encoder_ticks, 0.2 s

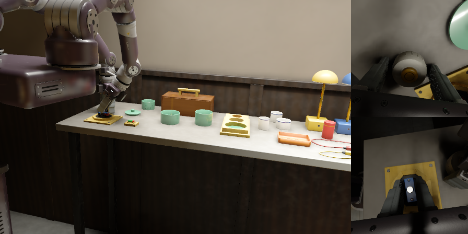R joints -16 60 16 82 63 40 34, 446 56 51, -14 56 -82, 97 26 1, 26. L joints -9 58 35 47 0 40 160, 549 117 19, 0 0 -100, -48 -88 0, 76. Torso joints 815. Base. Camera -498 -764 379, 86 43 -28, 46 -89 4
1865,2727,2232,2983,2770,2504,2440,26,1951,2711,2447,2578,2046,2506,3868,76,815,0,0,2048

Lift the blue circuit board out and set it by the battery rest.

1865,2729,2230,2981,2766,2506,2445,0,1951,2711,2447,2577,2046,2506,3868,76,815,0,0,2048
